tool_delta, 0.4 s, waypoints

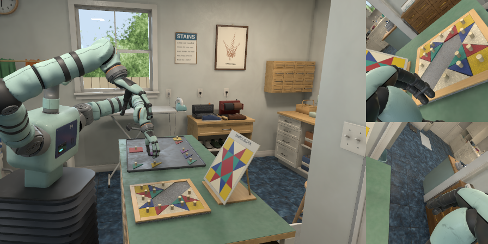R -142 160 776, 0 100 0, 91 0 -41, 81, tips 13 -10 103, 18 89 104, 3 90 105. L -142 437 1168, 2 100 -4, -66 4 75, 33, tips 12 -17 104, 20 -62 105, 6 -62 105. Base. Camera 1447, 0 23 97, 100 -1 0

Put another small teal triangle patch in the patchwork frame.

R500500500500500499500t500500500 L468566517498501562500t500500500i500502499m500500500 B500500500
